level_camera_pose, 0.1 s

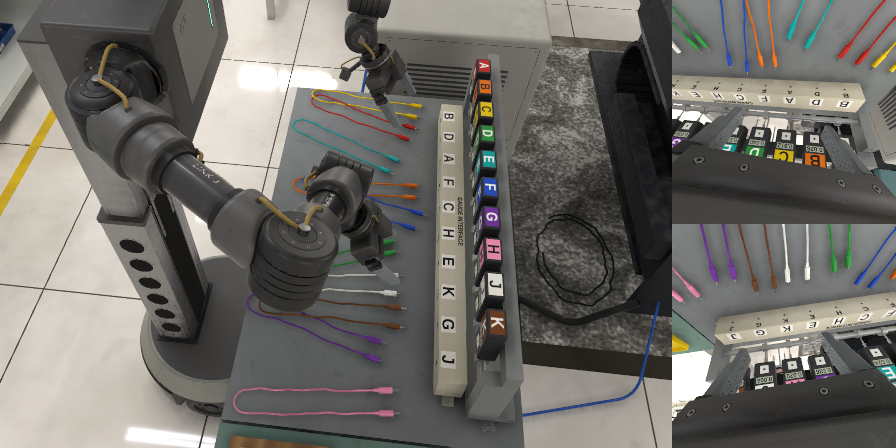R 113 968 634, 54 84 0, 0 0 100, 99. L 164 952 1045, 51 84 -19, 35 0 94, 110. Base. Camera 1178, 0 81 59, 100 -1 0
R528742408554584500500500600099 L541738511551584481535500594110 B500500500

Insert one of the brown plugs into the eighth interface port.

R526753409552585497504501600066
